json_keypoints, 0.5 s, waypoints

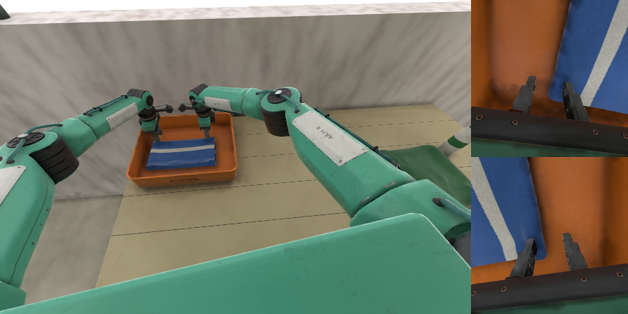R 769 -12 46, 4 0 -100, 99 -11 4, 39. L 792 216 44, 3 0 -100, -99 11 -3, 40. Base. Head -12 52. Camera 131 -15 659, 60 -13 -79, -21 -98 0
{"right": {"points": [764.3, -11.8, 166.0, 739.3, -8.8, 45.0, 798.2, -15.2, 47.2]}, "left": {"points": [789.0, 216.5, 164.3, 762.5, 219.2, 43.6, 821.7, 212.8, 45.2]}, "base": [0.0, 0.0, 0.000], "head": [-0.209, 0.906]}

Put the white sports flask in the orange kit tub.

{"right": {"points": [746.5, -11.6, 216.2, 729.3, -8.9, 93.8, 787.9, -15.3, 99.7]}, "left": {"points": [769.9, 216.0, 212.7, 752.9, 217.9, 90.2, 811.9, 211.5, 96.5]}, "base": [0.1, 0.0, 0.000]}
